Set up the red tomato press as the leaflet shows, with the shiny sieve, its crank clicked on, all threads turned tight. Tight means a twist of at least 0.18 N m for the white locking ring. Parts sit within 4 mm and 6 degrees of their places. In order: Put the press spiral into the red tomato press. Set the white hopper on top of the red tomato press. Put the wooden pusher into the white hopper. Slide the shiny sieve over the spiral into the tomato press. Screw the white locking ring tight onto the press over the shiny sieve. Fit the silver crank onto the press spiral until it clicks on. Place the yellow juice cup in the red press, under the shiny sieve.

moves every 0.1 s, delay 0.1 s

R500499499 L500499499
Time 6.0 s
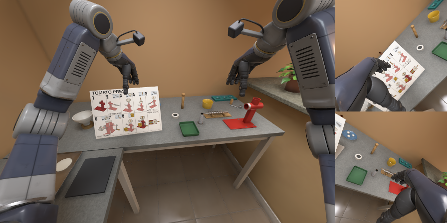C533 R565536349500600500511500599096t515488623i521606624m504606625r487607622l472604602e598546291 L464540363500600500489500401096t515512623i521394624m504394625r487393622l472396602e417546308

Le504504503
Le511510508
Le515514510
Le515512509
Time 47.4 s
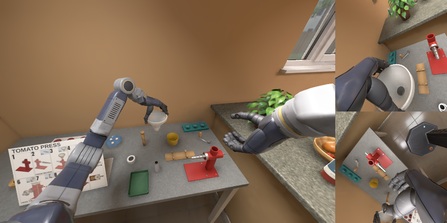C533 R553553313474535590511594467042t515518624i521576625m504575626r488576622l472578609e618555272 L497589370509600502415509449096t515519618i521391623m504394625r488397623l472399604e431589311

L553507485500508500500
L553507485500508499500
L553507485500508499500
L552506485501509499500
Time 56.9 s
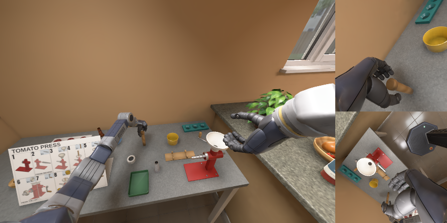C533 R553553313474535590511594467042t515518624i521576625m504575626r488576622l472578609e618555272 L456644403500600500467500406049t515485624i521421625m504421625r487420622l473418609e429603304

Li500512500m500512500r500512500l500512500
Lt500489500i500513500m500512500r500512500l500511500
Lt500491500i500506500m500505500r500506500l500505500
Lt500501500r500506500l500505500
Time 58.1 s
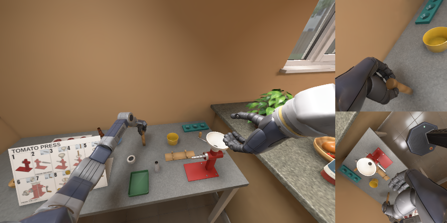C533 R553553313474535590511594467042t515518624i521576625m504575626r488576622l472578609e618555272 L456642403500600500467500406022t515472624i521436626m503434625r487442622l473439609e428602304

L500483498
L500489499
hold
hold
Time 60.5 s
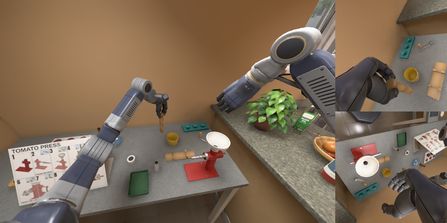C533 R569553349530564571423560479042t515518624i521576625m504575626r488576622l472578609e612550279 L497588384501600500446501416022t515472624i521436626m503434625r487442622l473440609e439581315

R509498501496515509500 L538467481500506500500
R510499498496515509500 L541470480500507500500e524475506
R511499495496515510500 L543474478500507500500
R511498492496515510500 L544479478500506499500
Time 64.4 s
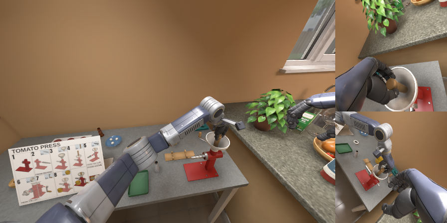C532 R602553308500600500444500583042t515518624i521576625m504575626r488576622l472578609e629554234 L568603352502600500422502437025t515474624i521434626m504433626r487441622l473438609e478582311

Lt500504500i500496500m500496500r500495500l500495500
Lt500510500i500488500m500489500r500487500l499484500
Lm500491500l499484500
Li500493499m500494499r500489500l500488500
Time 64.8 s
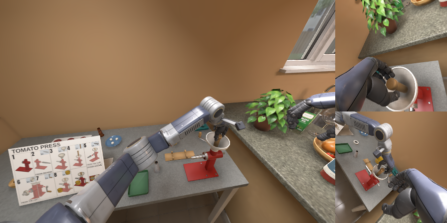C532 R602553308500600500444500583042t515518624i521576625m504575626r488576622l472578609e629554234 L568603352502600499422501437046t515483624i521423626m504423626r487428622l472422609e478582311

Lt500502500r500492500
hold
hold
L498497499
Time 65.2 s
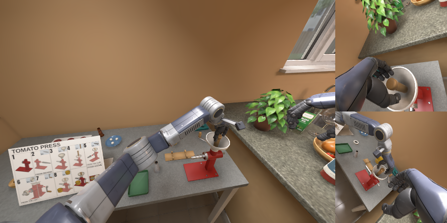C532 R602553308500600500444500583042t515518624i521576625m504575626r488576622l472578609e629554234 L568603352502600499422501437047t515485624i521422625m504422625r487422622l472419610e478582311

L495482499500499500500
L489468500500497500500
L472474504500492500500
L454491508500486501500
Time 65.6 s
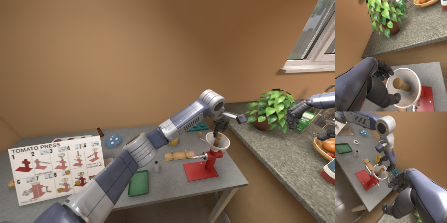C532 R602553308500600500444500583042t515518624i521576625m504575626r488576622l472578609e629554234 L562594353502600500426501433047t515484624i521422625m504422625r487421622l472419610e475579313

L447508507500483501500
L448520503500483500500
L452529499500483500500e464528498
L455534497499483501500
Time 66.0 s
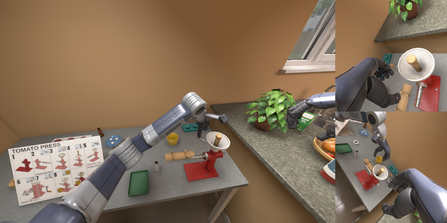C533 R602553308500600500444500583042t515518624i521576625m504575626r488576622l472578609e630554234 L539603355502600501448502415047t515484624i521422625m504422625r487421622l472419610e460589313

L456536496499483501500
L456535496500483501500
L456535496500483501500
L456535496499483501500
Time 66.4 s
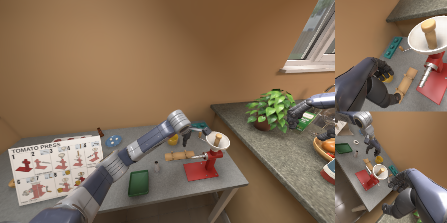C532 R602553308500600500444500583042t515518624i521576625m504575626r488576622l472578609e629554234 L520618353501600501471501404047t515484624i521422625m504422625r487421622l472419610e447603308

L456535496499484501500e474525480
L456535497500484501500e474524477
L456535497500483501500e477524474
L457535496500483501500e481524472
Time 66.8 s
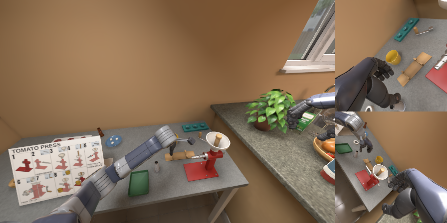C532 R602553308500600500444500583042t515518624i521576625m504575626r488576622l472578609e630554234 L504632353500600501493501400047t515484624i521422625m504422625r487421622l472419610e436615297

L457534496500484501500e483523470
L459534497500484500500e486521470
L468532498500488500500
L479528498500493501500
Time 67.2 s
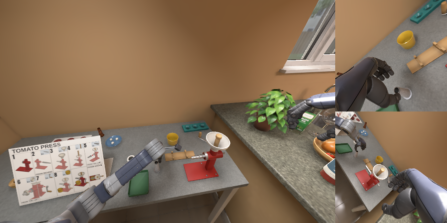C532 R602553308500600500444500583042t515518624i521576625m504575626r488576622l472578609e630554234 L486648352500600501517501401047t515484624i521422625m504422625r487421622l472419610e430624284

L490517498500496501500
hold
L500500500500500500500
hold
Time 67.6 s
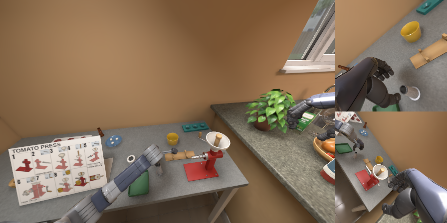C532 R602553308500600500444500583042t515518624i521576625m504575626r488576622l472578609e630554234 L485651352500600501519501402047t515484624i521422625m504422625r487421622l472419610e429626281

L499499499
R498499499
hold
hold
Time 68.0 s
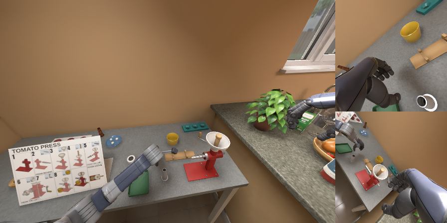C532 R602553308500600500444500583042t515518624i521576625m504575626r488576622l472578609e630554234 L485651352500600500519501402047t515484624i521422625m504422625r487421622l472419610e429626281

L506490492
L514482485500499500500
L522487479500498500500
L525499476499497500500e514500506
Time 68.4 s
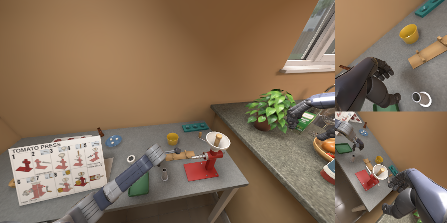C532 R602553308500600500444500583042t515518624i521576625m504575626r488576622l472578609e630554234 L492646345500600500521500402047t515484624i521422625m504422625r487421622l472419610e433625283

L521510478e511502500
L514515485500499499500e507504496
L507511492500499499500e504504496
L501504497
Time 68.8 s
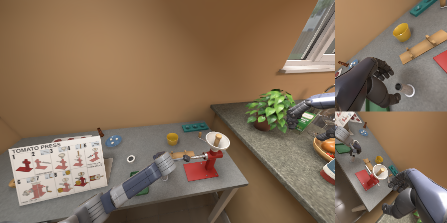C532 R602553309500600500444500583042t515518624i521576625m504575626r488576622l472578609e629554234 L498651340500600500523500403047t515484624i521422625m504422625r487421622l472419610e436627283

hold
hold
hold
hold
L499511499
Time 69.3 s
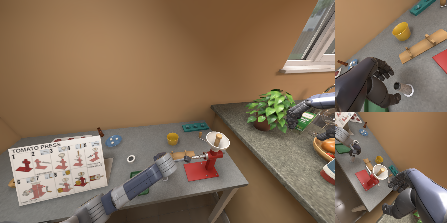C532 R602553308500600500444500583042t515518624i521576625m504575626r488576622l472578609e630554234 L498651340500600500523500403047t515484624i521422625m504422625r487421622l472419610e436627282

L500522499
L500524499
L499520499
L498512499
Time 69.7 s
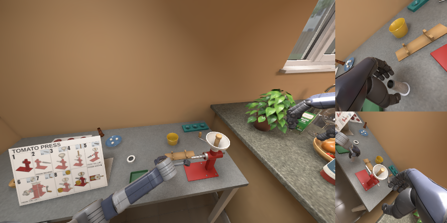C532 R602553308500600500444500583042t515518624i521576625m504575626r488576622l472578609e630554234 L498661340500600500523500403047t515484624i521422625m504422625r487421622l472419610e436629278

hold
hold
Lt500494500i500504500m500504500r500505500l500503500
Lm500505500l500504500
Lt500494500i500505500r500505500
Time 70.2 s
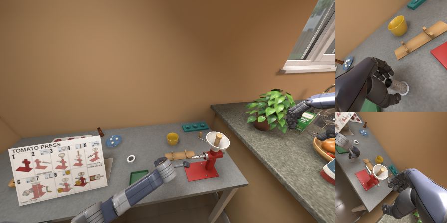C532 R602553309500600500444500583042t515518624i521576625m504575626r488576622l472578609e630554234 L498662340500600500523500403040t515480624i521425625m504425625r487425622l472422610e436630277

Lt500495500i500504500m500504500r500506500l500504500
Lt500496500i500504500m500504500r500506500l500504500
Lt500496500i500504500m500504500r500506500l500504500
Lt500496500i500504500m500504500r500506500l500504500
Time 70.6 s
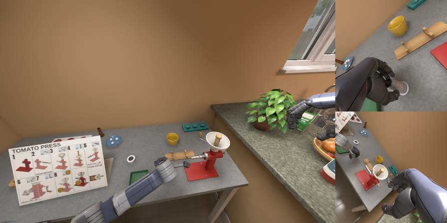C532 R602553309500600500444500583042t515518624i521576625m504575626r488576622l472578609e630554234 L498662340500600500523500403031t515476625i521429625m504429625r487431622l472426610e436630277

Lt500496500i500504500m500504500r500506500l500505500
Lt500495500i500504500m500504500r500506500l500505500
Lt500495500i500504500m500504500r500506500l500506500
Lt500495500i500504500m500504500r500506500l500506500
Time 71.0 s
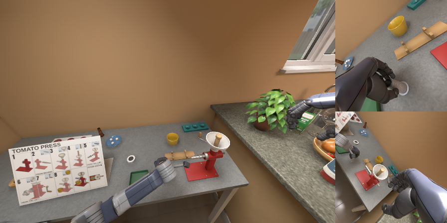C532 R602553309500600500444500583042t515518624i521576625m504575626r488576622l472578609e630554234 L498662340500600500523500403021t515471625i521434625m504434625r487439622l472432610e436630277

Lt500500499i500504500m500500501l500506500
Lt500495499i500501500m500501500r500499500
L499500499t501486496i499505498m500503498
Lt502478493i499508497m500505498
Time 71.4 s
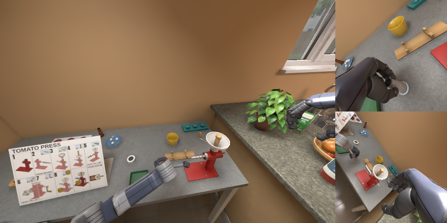C532 R602553309500600500444500583042t515518624i521576625m504575626r488576622l472578609e630554234 L498662340500600500523500403019t515470625i521436626m504435626r487442622l472438610e436630277

Li499510497m500506498
Lt502482494
Li499511496m501507497
L499499499
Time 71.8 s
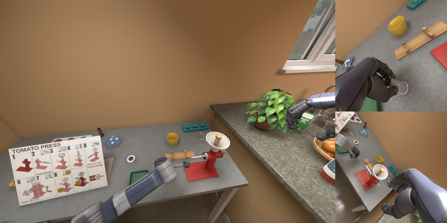C532 R602553309500600500444500583042t515518624i521576625m504575626r488576622l472578609e630554234 L498662340500600500523500403016t515467624i521436625m504435625r487440622l472439610e436630277

L499492499
L499485499
L499482499e499494511
L499483499
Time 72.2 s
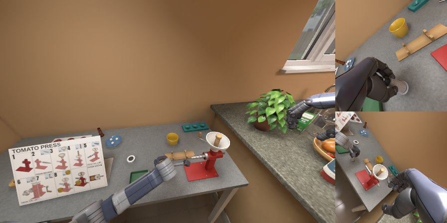C532 R602553309500600500444500583042t515518624i521576625m504575626r488576622l472578609e630554234 L498657339500600500523500403017t515467624i521436625m504435625r487440622l472439610e436628280

L498489500
Lt501481493i500512497
hold
Lt502480493m500507498
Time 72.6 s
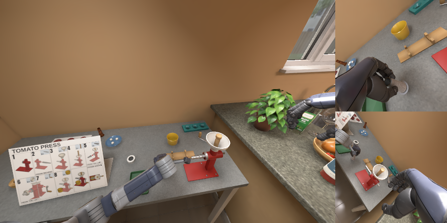C532 R602553308500600500444500583042t515518624i521576625m504575626r488576622l472578609e630554234 L498654340500600500523500403016t515467624i521436625m504435625r487440622l472439610e436628281

Li499513496
hold
hold
L499500499
hold
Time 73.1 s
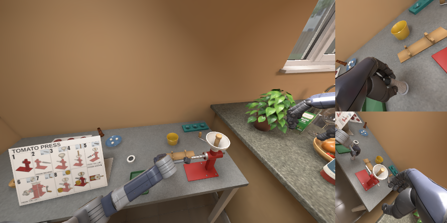C532 R602553308500600500444500583042t515518624i521576625m504575626r488576622l472578609e630554234 L498654340500600500523500403016t515467624i521436625m503435626r487440622l472439610e436628281

hold
hold
L500497500500498494500
L501495501500497487500
L501494501499496483500
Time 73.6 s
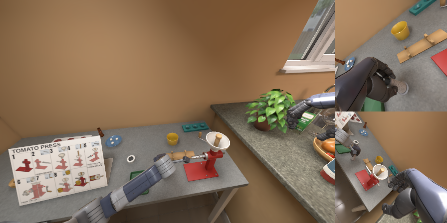C532 R602553308500600500444500583042t515518624i521576625m504575626r488576622l472578609e629554234 L499653340509600500525497403016t515467624i521436625m503435626r487440622l472439610e435629278

L501495500499496482500
L502495500499496481500
L502494501499495481500
L502494501499495481500e499507480
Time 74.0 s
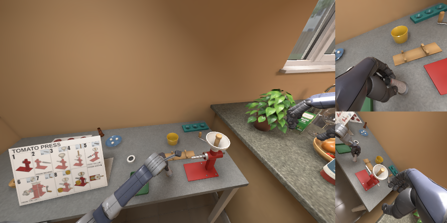C532 R602553308500600500444500583042t515518624i521576625m504575626r488576622l472578609e630554234 L501651341536593499529488405016t515467624i521436625m503435626r487440622l472439610e435633269

L501495501500495481500e500507478
L501495501500495481500
L502495500499496481500
L502496500499496481500
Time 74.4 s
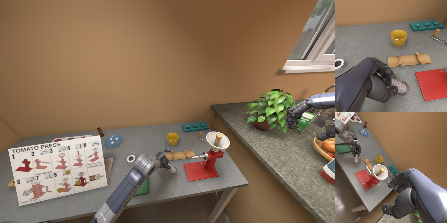C532 R602553309500600500444500583042t515518624i521576625m504575626r488576622l472578609e630554234 L503649342561579502531478407016t515467624i521436625m503435626r487440622l472439610e436636259

L502496500499495481500
L503496500499495481500
L503496500499496482500m501508497
L503496500499496481500
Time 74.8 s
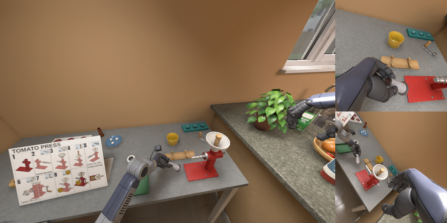C532 R602553309500600500444500583042t515518624i521576625m504575626r488576622l472578609e630554235 L506646342581559505529468410016t515467624i521436625m503435626r487440622l472439610e441639249

L502496500499495481500
L503497500499495481500
L503497501500495481500
L503497500500495481500
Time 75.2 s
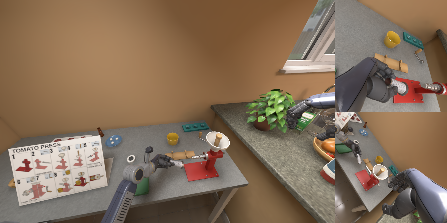C532 R602553309500600500444500583042t515518624i521576625m504575626r488576622l472578609e630554235 L508644343593534511525459412016t515467624i521436625m504435626r487440622l472439610e448639241

L503496500499495481500
L504496500499496481500
L506497500499496483500
L514498501499497488500
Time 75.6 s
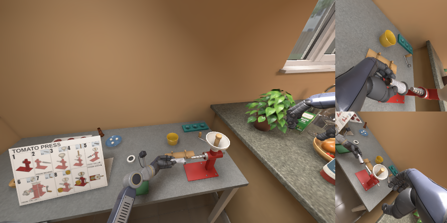C532 R602553309500600500444500583042t515518624i521576625m504575626r488576622l472578609e630554235 L511642344598508517518452414016t515467624i521436625m504435626r487440622l472439610e453639235

L522499502500499493500
L516499501
L505499500
hold
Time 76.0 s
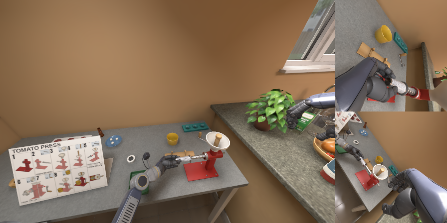C532 R602553309500600500444500583042t515518624i521576625m504575626r488576622l472578609e629554235 L517641345598502518516450415016t515467624i521436625m504435626r487440622l472439610e450639237

hold
L511499500500499498500
L524499503500498497500
L530500504
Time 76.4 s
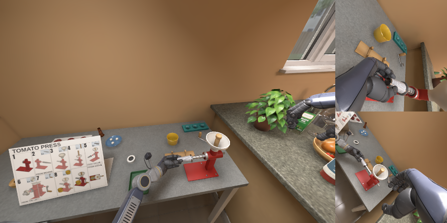C532 R602553309500600500444500583042t515518624i521576625m504575626r488576622l472578609e630554235 L524641346598499519516450415016t515467624i521436625m504435626r487440622l472439610e447639241

L529500504
L528499503
L525498502
L518498501
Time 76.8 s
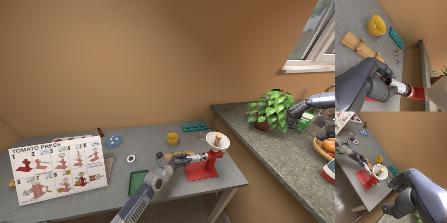C532 R602553309500600500444500583042t515518624i521576625m504575626r488576622l472578609e630554234 L535641347598499519516450415016t515467624i521436625m504435626r487440622l472439610e443638252

L510499501
L503499500
hold
Lt503481493i499514495
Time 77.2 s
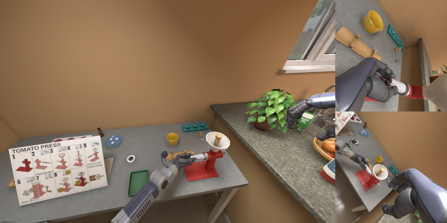C532 R602553309500600500444500583042t515518624i521576625m504575626r488576622l472578609e630554235 L538641348598499519516450415016t515467624i521436625m504435625r487440622l472439610e443638255

hold
Lt502486496i499511497m500506498
Lt500495499i500503499m500502499
Lt500501500i500499500m500499500r500499500l500499500
Lt500502500i500498500m500498500r500497500l500497500
Lt500503500i500497500m500497500r500496500l500496500
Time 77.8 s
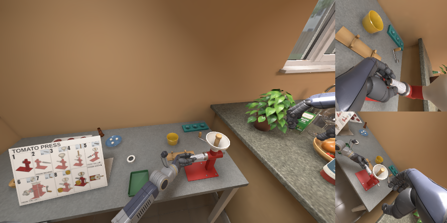C532 R602553309500600500444500583042t515518624i521576625m504575626r488576622l472578609e630554235 L538641348598499519516450415019t515469624i521435625m504434626r487440622l472438610e443638255

Lt500504500i500496500m500496500r500495500l500495500
Lt500513500i500489500m501488500r500487500l499485500
Lt500513500i500490500l499485500
Lm500494500r500489500l501489499
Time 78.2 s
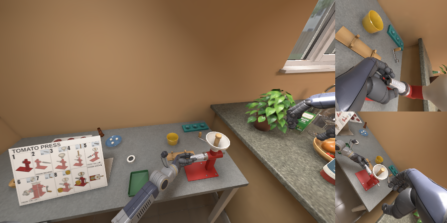C532 R602553309500600500444500583042t515518624i521576625m504575626r488576622l472578609e629554235 L538641348598499519516450415036t514477624i521427626m504425626r487430622l471427610e443638255

hold
hold
Lt501501500
L496500498
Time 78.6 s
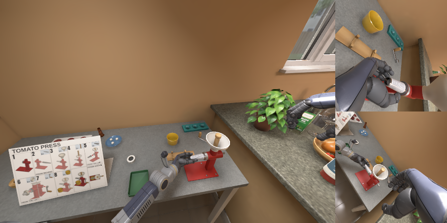C532 R602553309500600500444500583042t515518624i521576625m504575626r488576622l472578609e629554235 L538641348598499520517450415046t515484624i521423625m504422626r487422622l473420609e443638255

L480501496499499500500e495501487
L463500494499499502500t500504500i500496500m500497500r500496499l500497500
L456498497497498506500t500512500i500488500m500488500r500488499l500489500
L457496502494498512500r500488500
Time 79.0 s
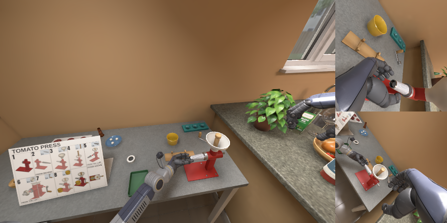C532 R602553309500600500444500583042t515518624i521576625m504575626r488576622l472578609e629554234 L528641347598502521519449416051t515486624i521420626m504420626r487420622l472417609e444639245

L459497507493497516500
L460497510492496517500l500499500
L461498510492495517500
L461497509492495517500e481495525
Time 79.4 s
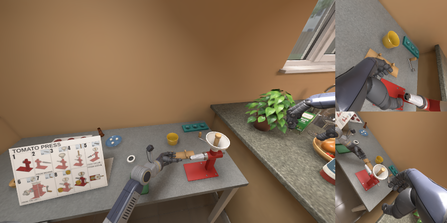C532 R602553309500600500444500583042t515518624i521576625m504575626r488576622l472578609e629554235 L510641350593526525535446424070t515496624i521411626m504410626r487409622l472409609e441639249

L461497509492495517500
L462498509491495517500
L463501509491496517500
L464502510492496517500
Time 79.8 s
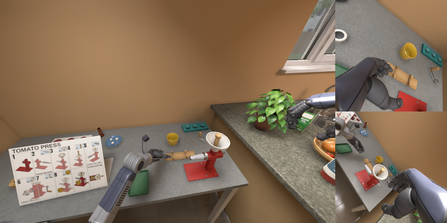C532 R602553309500600500444500583042t515518624i521576625m504575626r488576622l472578609e630554235 L494641354581552526554448434071t515496624i521411626m504410626r487409622l472408608e433635261

L465504510492495517500e483486528
L465505510492495517500e484485527
L465507509492496517500e487486525
L466509509492496516500e490486523
